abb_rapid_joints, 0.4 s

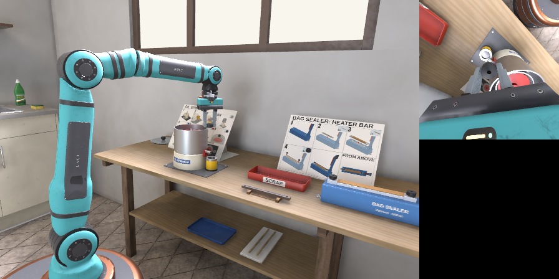R joints -3 2 94 0 84 -67, 681 34 235, 0 -1 -100, -94 34 0, 33. Base. Camera -78 -969 470, 59 77 -24, 80 -60 2
MoveAbsJ [-3.3,2.2,93.7,-0.4,83.9,-66.9], vmax, fine, tool0;
g_MoveTo 33.0;
Set_base [0.0,0.0,0.0];

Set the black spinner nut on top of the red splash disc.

MoveAbsJ [-13.0,2.2,93.6,-0.3,84.1,-74.2], vmax, fine, tool0;
g_MoveTo 23.3;
Set_base [0.2,0.0,0.0];
